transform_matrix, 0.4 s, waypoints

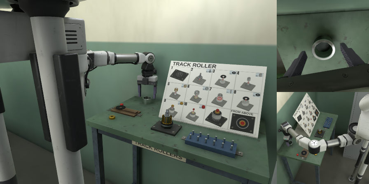R 850 68 47, 0 0 -100, 17 -98 0, 82. Base. Camera -85 -439 387, 82 50 -29, 52 -85 0
matrix: 0.985 0.174 0.003 0.850 0.174 -0.985 0.001 0.068 0.004 0.000 -1.000 0.047; gripper: 0.082
base: 0.000 0.000 0.000

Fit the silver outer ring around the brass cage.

matrix: 0.985 0.175 0.004 0.849 0.175 -0.985 0.000 0.067 0.004 0.000 -1.000 0.027
